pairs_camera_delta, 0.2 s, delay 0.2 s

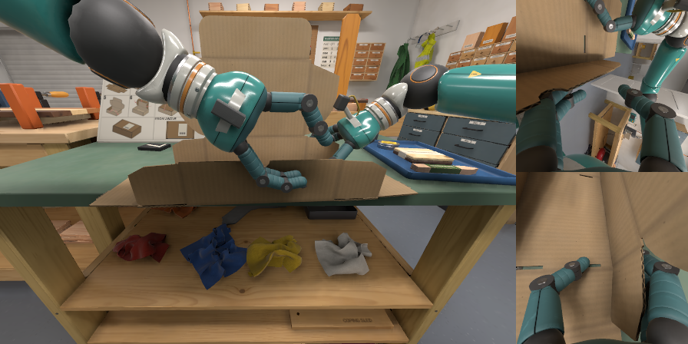R 119 -27 403, -75 53 41, 0 -61 79, 41, tips 0 -27 144, 12 34 147, -12 29 146. L 67 -19 235, 85 44 28, 51 -81 -29, 47, tips 0 33 146, 12 -32 147, -12 -31 147. Base. Head 0 24. Camera 1012, 0 -91 -40

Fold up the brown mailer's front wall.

R: position x=+1 y=+13 z=+7 rotation rx=+0.3 ry=+0.6 rz=-0.5 grip=-16 thumb thumb_x=+0 thumb_y=+2 thumb_z=+0 index index_x=+0 index_y=-7 index_z=-1 middle middle_x=+0 middle_y=-5 middle_z=-1 | L: position x=+4 y=+7 z=+58 rotation rx=-1.0 ry=-3.2 rz=+13.7 grip=-1 index index_x=+0 index_y=+3 index_z=-1 middle middle_x=+0 middle_y=+0 middle_z=+0 | base forward=+0 left=+0 turn_left=+0.0 | head pan=+0.0 tilt=-0.1
